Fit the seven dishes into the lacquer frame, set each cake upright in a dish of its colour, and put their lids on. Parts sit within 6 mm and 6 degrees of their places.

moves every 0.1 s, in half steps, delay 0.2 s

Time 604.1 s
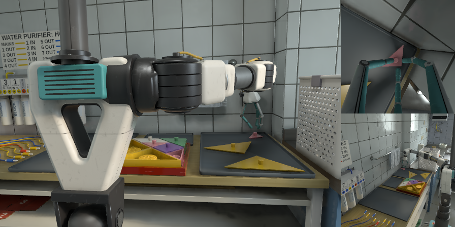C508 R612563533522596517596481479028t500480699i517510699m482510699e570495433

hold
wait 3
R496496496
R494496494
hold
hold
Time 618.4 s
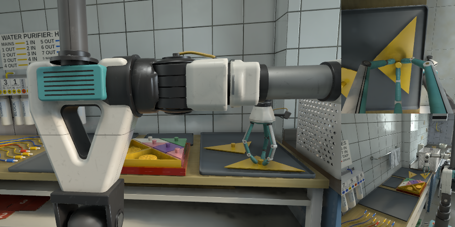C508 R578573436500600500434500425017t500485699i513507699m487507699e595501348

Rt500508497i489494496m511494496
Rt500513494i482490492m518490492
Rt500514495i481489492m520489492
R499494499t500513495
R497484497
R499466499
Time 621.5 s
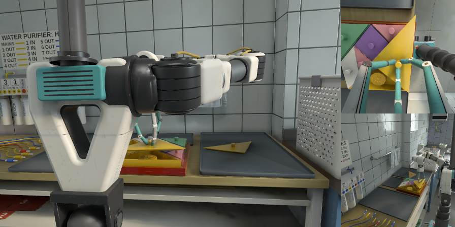C508 R475555443500600499440500420012t500488698i511506698m489506699e563488439

Re503502497
R497500497
hold
hold
R499500499499500501500t500511496i480490492m520490491
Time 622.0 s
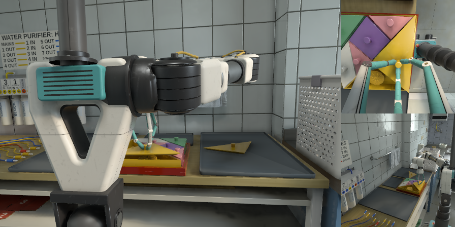C508 R474558443500600500440500420012t500488698i511506698m489506699e562489440

R499504499497502503500
R499512499
R497518500497502503500
R497518500
R497516500
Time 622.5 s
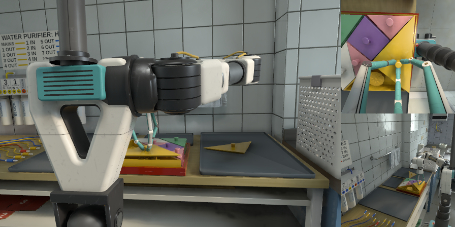C508 R474560443498600498439498420012t500488698i511506698m489506698e563491439

hold
R497502497
hold
hold
R497498497t500506498i490495496m510495496
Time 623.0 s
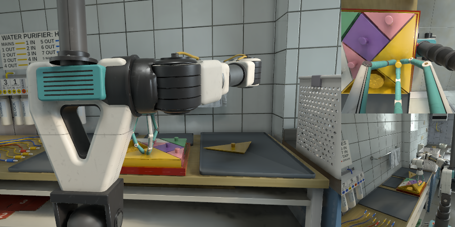C508 R474563443498600498439497421012t500488698i511506698m489506698e563492439

Rt500501500i500500501m500500501
Rt500499500i501500500m499500500
Rt500498500i501501500m499501500
Ri501501499m499501499
Rt500498500i502501500m498501500
Rt500498500i502501500m498501500
R499498499t500497500i503502500m497502500
Rt500497500m497502500
Rt500497501
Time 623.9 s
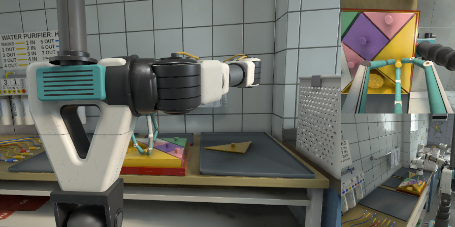C508 R474563443498600498439497421021t500484698i515508699m485508699e563492439

R499494499t500498501i501501501
R497484497
R497466497t500499500
R499444499
R516436507
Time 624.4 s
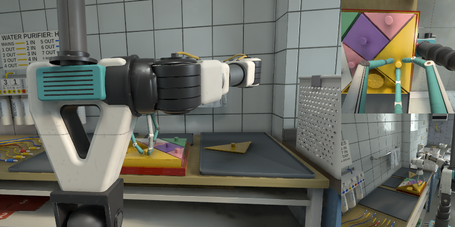C508 R474562443498600498439497421027t500480699i518510700m483510699e563491439

R547440523501502499500
R580456538
R604474550
R616488555500502500500e581516409
R620496557501502499500e573512409
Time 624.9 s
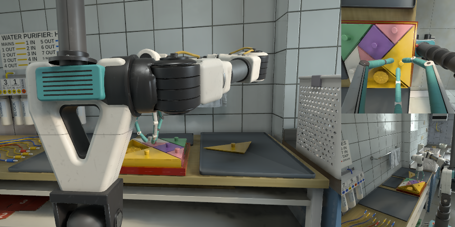C508 R483551448498600499439498421028t500479699i518510700m483510699e572488430

R622498558501504499500
R622498558
R622498558
R622498558501502496500
R620498559
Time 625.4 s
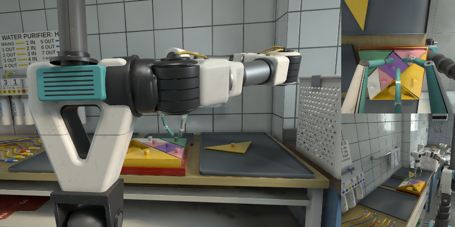C508 R509550460497600499437497422028t500479699i518510700m483510699e585491412

R620498559503502497500
R622498558501502499500
R622498558503504497500
R622498558e512502473
R620498557e505494486
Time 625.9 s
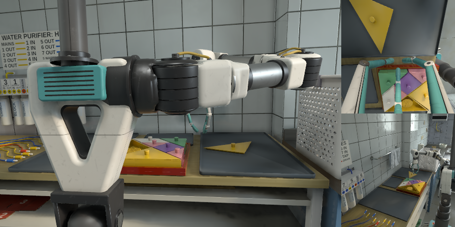C508 R535550472498600499436498423028t500479699i518510700m483510699e589494403

R620502557501502499500
R620508557503502497500
R602530547
R569554532503502497500
R534568516
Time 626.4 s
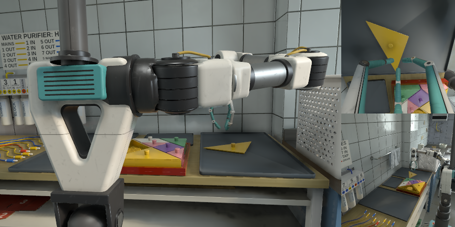C508 R561551484499600499435499424028t500479699i518510700m483510699e590494401

R511562505
R500544500
hold
R497508497
hold
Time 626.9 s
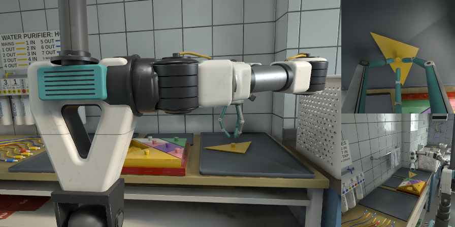C508 R568563487500600500434500425028t500479699i518510700m483510699e590497401

hold
hold
R496506499
R497516497
R497532497
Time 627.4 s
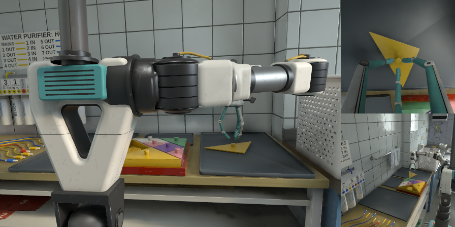C508 R568564487500600500434500425028t500479699i518510700m483510699e590498401

R499542499
R497542497
R497534497
R497518497
hold
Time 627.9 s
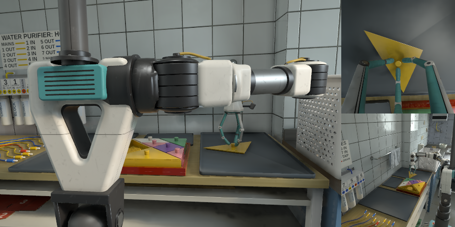C508 R568573487500600500434500425028t500479699i518510700m483510699e591500401

R497502500499500499500
Ri501501500
hold
Rm499500501
Rt500504501i496498501m503498501
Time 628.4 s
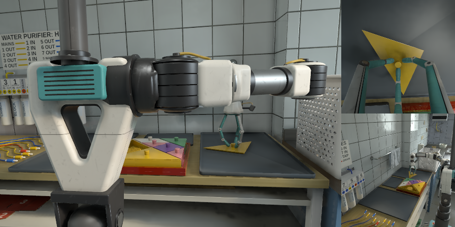C508 R568573487500600499434500425027t500480699i518510699m483510699e590500401

Rt500509501i492496501
Rt500505500i496498500m504497500
Rt500505500i495497500m504497500
Rt500504499i496497499m503498499
Rt500510497i488493496m510494496
Rt500516494i481489492m517490493
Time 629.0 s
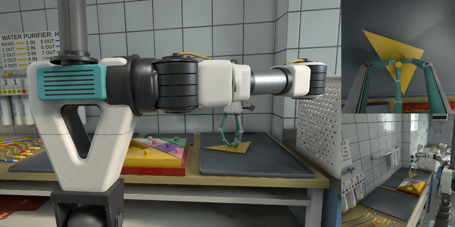C508 R568573487500600500434500425015t500486700i513508700m488507700e590500401

Rt500517494i479488491m519489492
R497496497t500516494i480488491
R497486497
R497468497
R497440497
R494416497
R490402496501498501500
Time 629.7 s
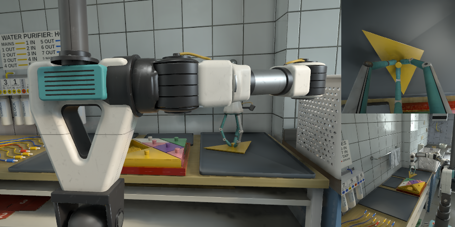C508 R568571487500600499434500425012t500489699i511507699m489507699e590499401

R467406494500492500500e496472507
R435424487500482500500e493474513
R399448481500472500500e489484523
R376470476500466500500e487492529
R365486473500462500500e482492536
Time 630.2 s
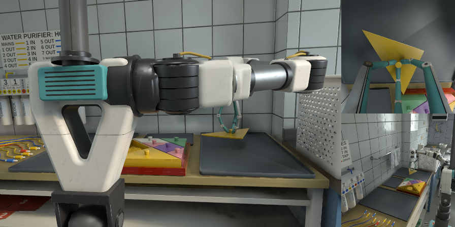C508 R562554486500600500439500421012t500489699i511507699m489507699e589494403

R362494473500462500500
R359496474499460501500
R361496472499462501500
R361496472499460501500
R361496472500460500500
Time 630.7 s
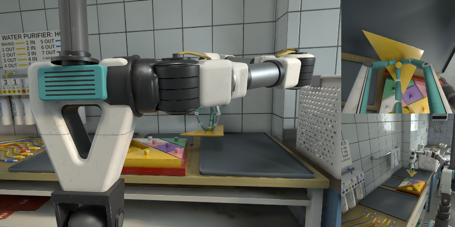C508 R534552482500600500463500407012t500489699i511507699m489507699e585493413

R359496474500460500500
R359496474500462500500e448494569
R361496472499462501500e441492571
R361496472499462501500e435490571
R361496472500460503500e427490571
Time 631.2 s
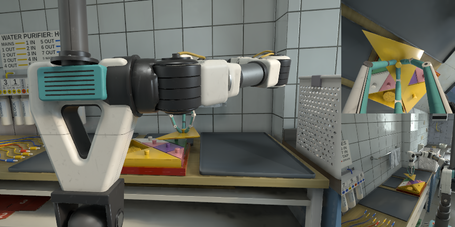C508 R505552477501600500491500400012t500489699i511507699m489507699e574491428

R359496474501460501500
R361496472500460500500
R361496472500460500500
R369504475500464500500t500512496i478492491m520489491
R381512477501468501500t500509497i477494491m522490490
